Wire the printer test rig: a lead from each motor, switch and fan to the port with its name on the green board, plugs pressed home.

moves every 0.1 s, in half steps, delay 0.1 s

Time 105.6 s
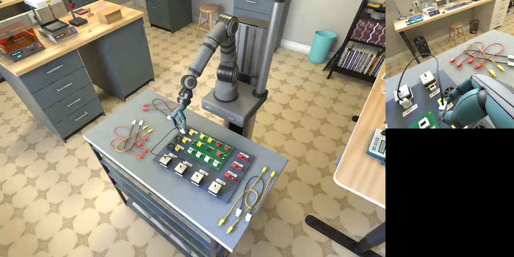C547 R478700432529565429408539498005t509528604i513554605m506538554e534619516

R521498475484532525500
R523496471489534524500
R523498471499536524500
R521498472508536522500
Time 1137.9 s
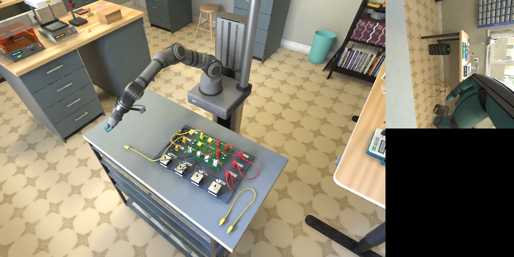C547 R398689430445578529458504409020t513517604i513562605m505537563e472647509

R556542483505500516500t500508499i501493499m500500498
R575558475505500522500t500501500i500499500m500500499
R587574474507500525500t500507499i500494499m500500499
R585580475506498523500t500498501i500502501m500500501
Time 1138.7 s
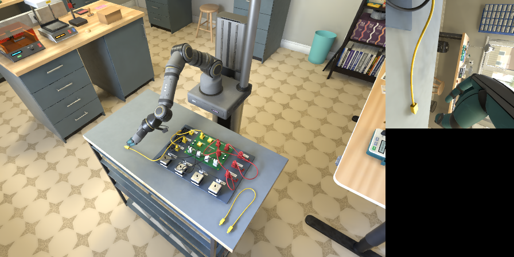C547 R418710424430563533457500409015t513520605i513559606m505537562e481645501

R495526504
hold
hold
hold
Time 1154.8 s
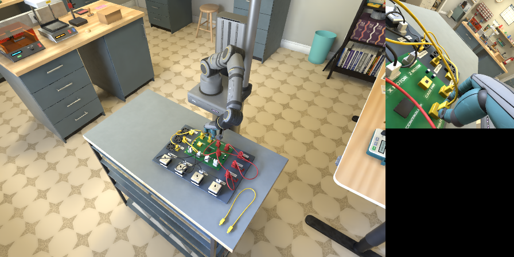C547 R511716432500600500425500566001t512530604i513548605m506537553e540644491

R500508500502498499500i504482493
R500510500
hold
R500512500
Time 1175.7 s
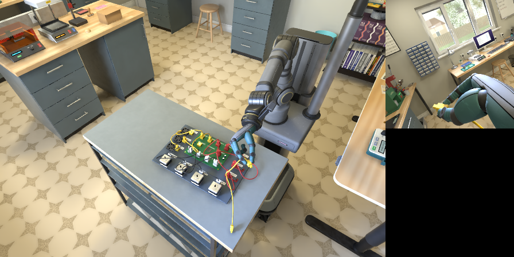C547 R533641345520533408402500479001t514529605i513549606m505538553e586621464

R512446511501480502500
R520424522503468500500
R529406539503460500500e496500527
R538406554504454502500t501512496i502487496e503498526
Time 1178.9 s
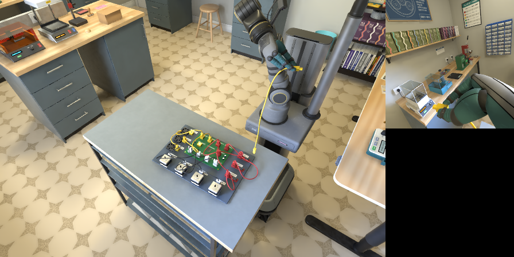C547 R563593387576554465458500409001t514529605i513549606m505538552e575623472

hold
hold
hold
hold
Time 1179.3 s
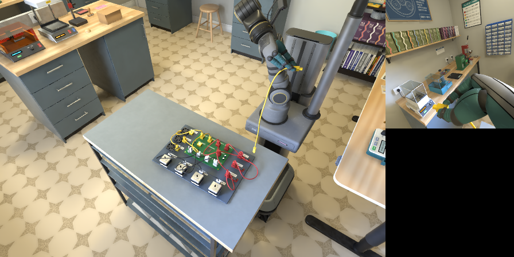C547 R563593387576554465458500409001t514529605i513549606m505538552e575623472

hold
hold
hold
hold
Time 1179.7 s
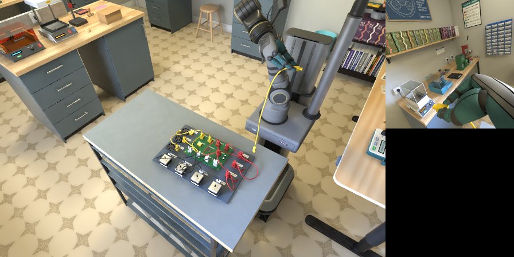C547 R563593387576554465458500409001t514529605i513549606m505538552e575623472

hold
hold
hold
hold
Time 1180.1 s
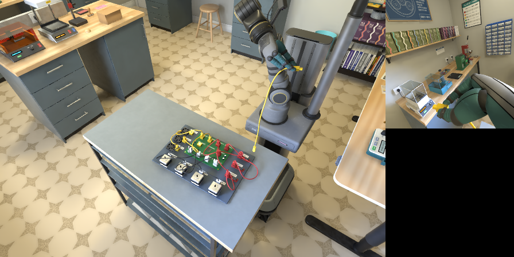C547 R563593387576554465458500409001t514529605i513549606m505538552e575623472

hold
hold
hold
B500496500
B500489500
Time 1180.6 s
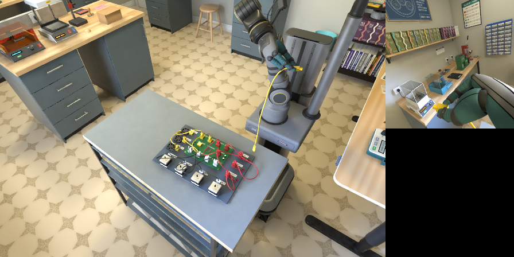C547 R563593387576554465458500409001t514529605i513549606m505538552e575623472

B500479500
B500469500
B500460500
B500452500
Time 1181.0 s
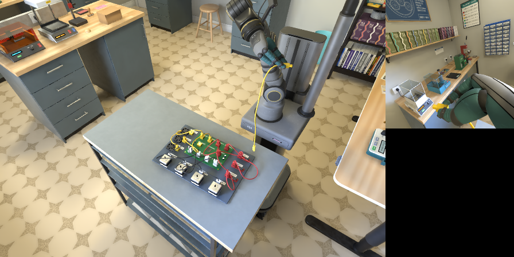C547 R556593392576554465458500409001t514529605i513549606m505538552e569623476

B500445500
B500439500
B500434500
B500430500
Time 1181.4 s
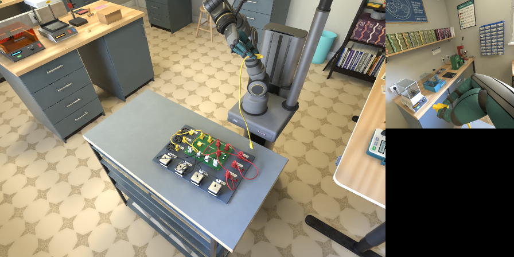C547 R538593407576554465458500409001t514529605i513549606m505538552e552623490

B499427500
B499425500
B500425500
B500426499
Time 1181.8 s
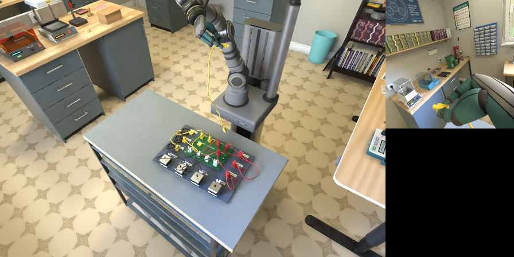C547 R515593426576554465458500409001t514529605i513549606m505538552e529623508

B500428499
B500432500
B500437500
B500443500
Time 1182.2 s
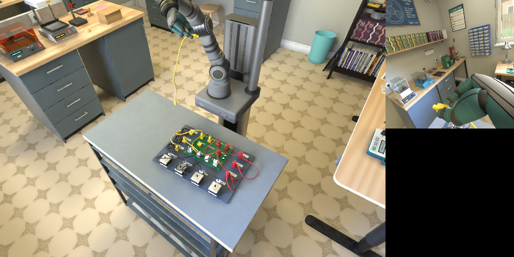C547 R490593446576554464458500409001t514529605i513549606m505538552e502623530

B500449500
B500457500
B500466500
B500475500
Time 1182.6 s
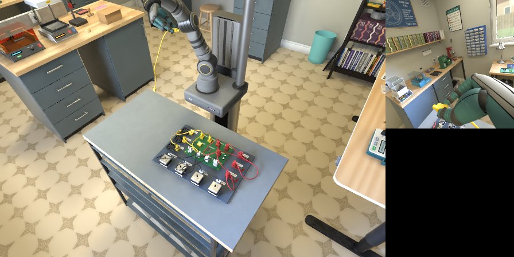C547 R477593456576554464458500409001t514529605i513549606m505538552e490623540

B500484500
hold
hold
hold
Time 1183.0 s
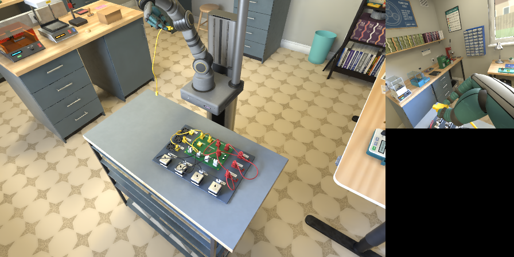C547 R472593460576554464458500409001t514529605i513549606m505538552e484623544

hold
hold
hold
hold
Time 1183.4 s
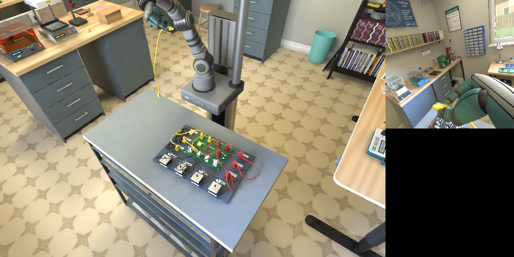C547 R473593459576554464458500409001t514529605i513549606m505538552e484623544

hold
hold
Rt502509498i502489496
hold
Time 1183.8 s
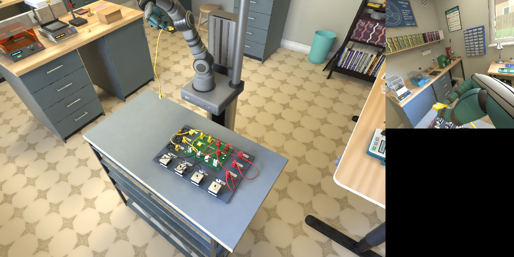C547 R473593459576554464458500409001t514529605i513549606m505538552e484623544

hold
hold
hold
hold
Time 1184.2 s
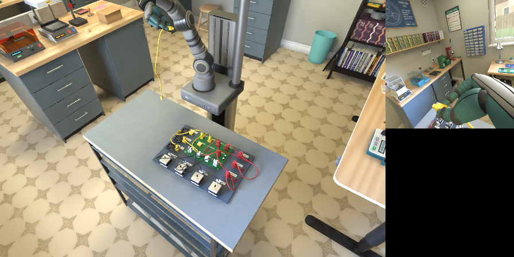C547 R473593459576554464458500409002t515528605i514548606m505538552e484623544

hold
Rt501511497
hold
hold
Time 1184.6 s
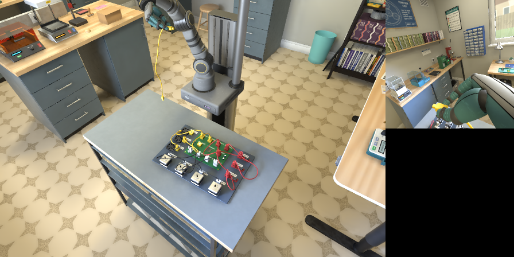C547 R473593459576554464458500409002t515528605i514548606m505538552e484623544

hold
hold
hold
hold
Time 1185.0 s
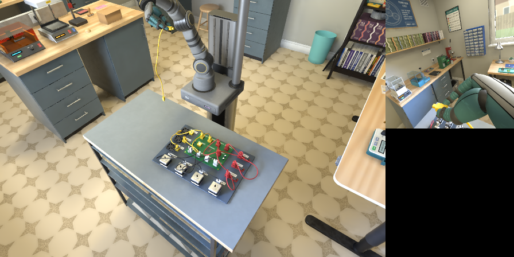C547 R473593459576554464458500409002t515529605i514548606m505538552e484623544

hold
hold
hold
hold
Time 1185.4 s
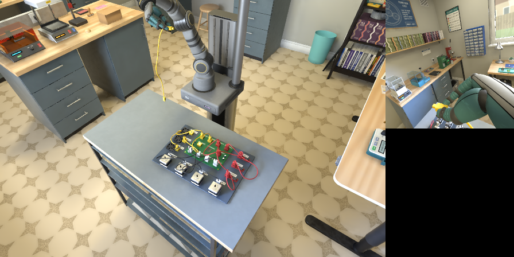C547 R473593459576554464458500409002t515529605i514548606m505538552e484623544

hold
hold
hold
hold
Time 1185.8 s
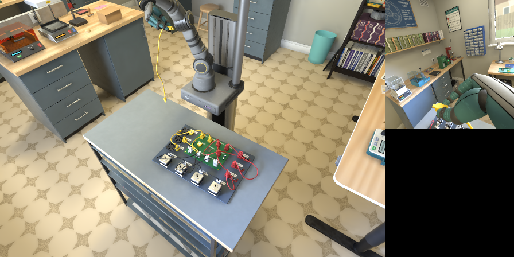C547 R473593459576554464458500409002t515529605i514548606m505538552e484623544

R497502500
R487512500498500507500
R474524500494498512500
R453546502490498523500
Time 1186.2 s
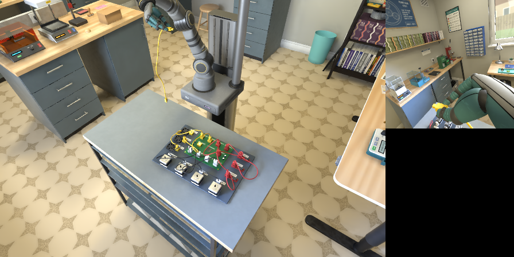C547 R472594459575555464458499409002t515529605i514548606m505538552e484623545

R434564502488496533500
R424576502486498540500t500512496
R422580502486496543500t500513495i501488495
R422584502486498543500t500515494i502486494
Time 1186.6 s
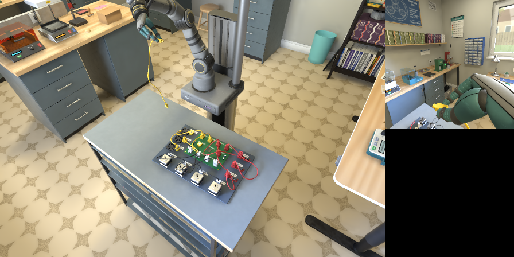C547 R461606459564566461461484409001t515529605i514548606m505538552e484623549

R426586501487496544500t501516494i503484493
R435594499488494543500t501518494i503482493
R445600498491492543500t501519493i502481492
R459610497496490542500t502519493i499480491
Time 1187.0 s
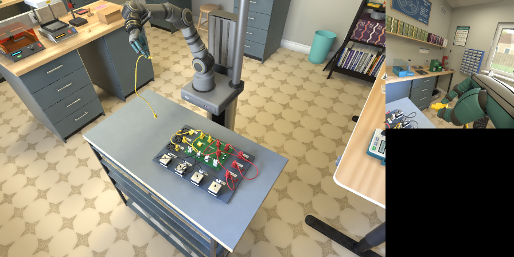C547 R447622459547577457471467410000t513530605i519547606m505538552e482624555

R471614495497490541500t505518493
R487620493499486540500t507518493i500480491
R498620491500484538500
R514618491501482540500
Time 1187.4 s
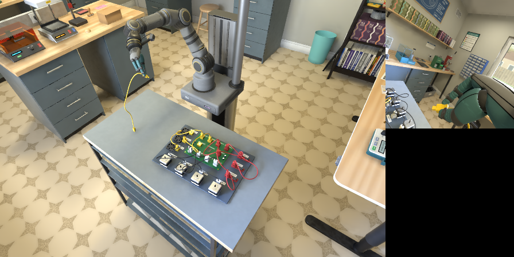C547 R442643458530585457486460410000t512530605i515548606m505538552e479627560

R529612492504482540500i503481492
R542604492504480540500
R551596493503478539500
R556588493502476537500
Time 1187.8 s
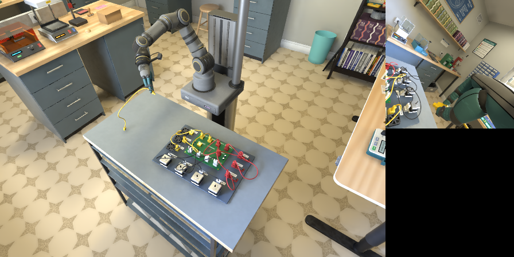C547 R448665457510592461510460409000t517530605i513548606m505538552e477630566

R561582492503476536500t499519493
R563574492505474535500t498513496i502486495
R564568490505474535500t497509497i501490496
R564558490505472535500i502490496
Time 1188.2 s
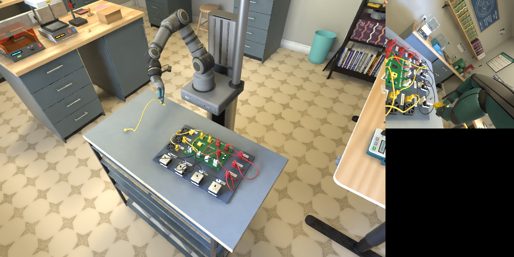C547 R457678456498593464529466411001t516530605i513548606m505538552e476631567

R562550488504472533500
R561544487504470533500
R560542488501470533500
R558538486501470533500
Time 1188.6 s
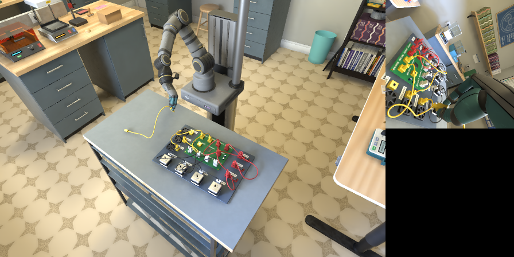C547 R468687454484592464551476417001t514529605i514548606m505538552e476630566

R558534486501470530500
R557530485501470530500
R557526485500468528500
R556526486500468528500
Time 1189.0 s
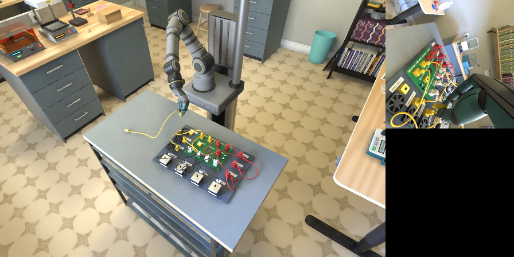C547 R478693451474588460569488428001t514529605i514548606m505538552e476629561

R551528487499470527500
R538540490498476523500
R528548493497482515500
R513548497
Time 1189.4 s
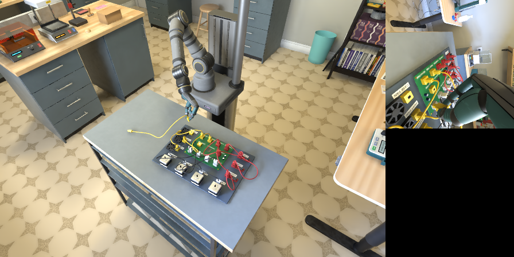C547 R487699449467583454581500442001t514529605i514548606m505538552e476628556

R504538499
R500524500
hold
hold
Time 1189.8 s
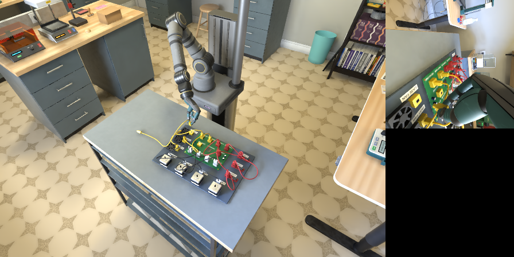C547 R488705448467582453583501444001t514529605i514548606m505538552e473629552

hold
R498504501498500501500
R500508500494500502500
R500518500488500504500
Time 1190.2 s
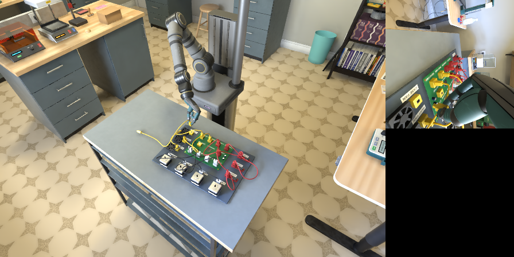C547 R488706448467581452583501444001t514529605i514548606m505538552e473629552

R501524502482498507500
R501530502479498509500
R503532500479498509500
R503530500481500508500
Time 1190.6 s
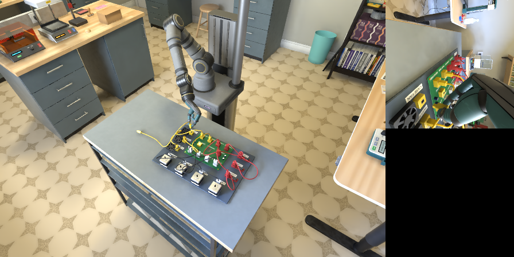C547 R488710448464574444583498445001t514529605i514548606m505538552e470631552

R503528500482500507500
R501522502
R500518500
R498512501498500501500
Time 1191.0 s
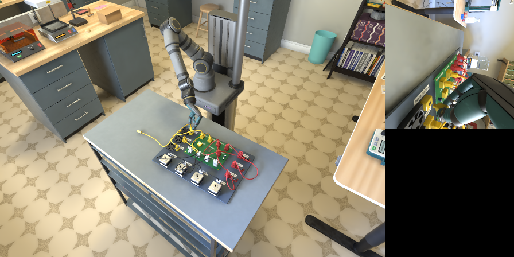C547 R489714448462567437583496445001t514529605i514548606m505538552e465634550

R498510501
R498506501
R499504498
hold
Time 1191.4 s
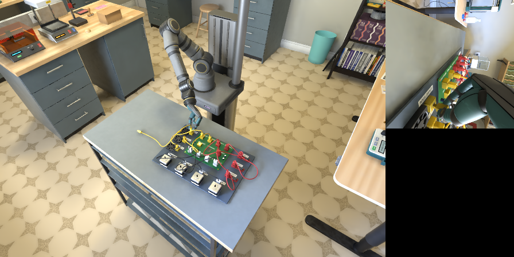C547 R489716448461567437584496445001t514529605i514548606m505538552e464635549

R499502498
Rt502511497i502489497m500500501
Rt502513496i502487496
Rt502514495i502486495
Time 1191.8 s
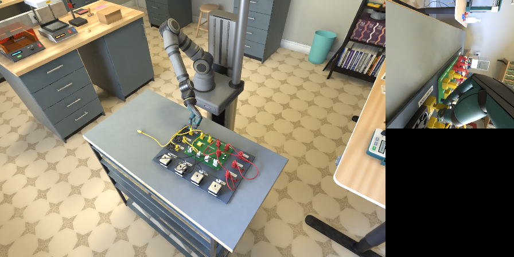C547 R489716448461567437584496445001t513529605i514548606m505538553e464635549

Rt502516494i502484493
Rt503517494i503482493m500500499
Rt503518493i503482492
Rt503518494
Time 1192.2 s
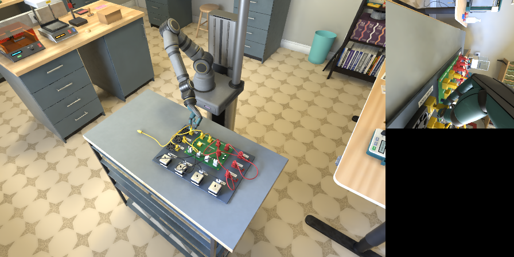C547 R489716448461567437584496445001t513529605i513548606m505538553e464635549

hold
hold
hold
hold
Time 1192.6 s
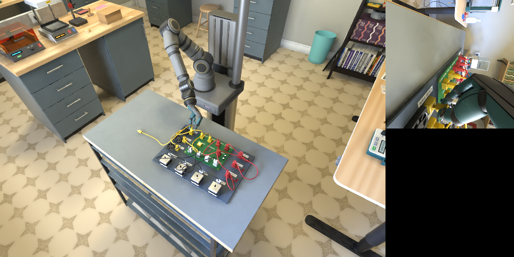C547 R489716448461567436584496445000t513530605i517548606m505538552e464635549

hold
Rt505518493i500482492
hold
R496502498508500494500
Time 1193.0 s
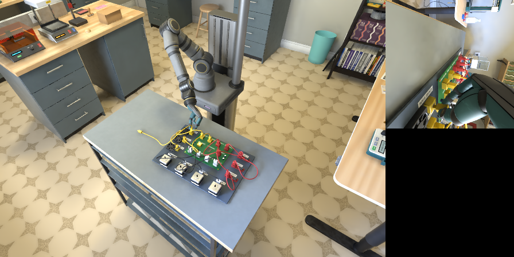C547 R489716448461567437584496445001t513529605i514547606m505538552e464635549

R496498498517500489500t504518494i503484494
R495496497526500481500
R496496495531500478500
R496498495534500475500
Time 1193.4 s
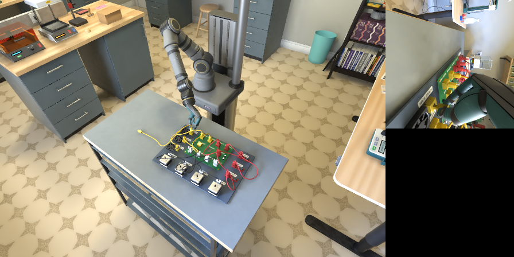C547 R489716448466576444583496445000t515530605i513549606m505538552e465634549

R496498495534502475500
R496498495532504476500
R496498495528506477500t502515494
R497500497519506485500e508494481
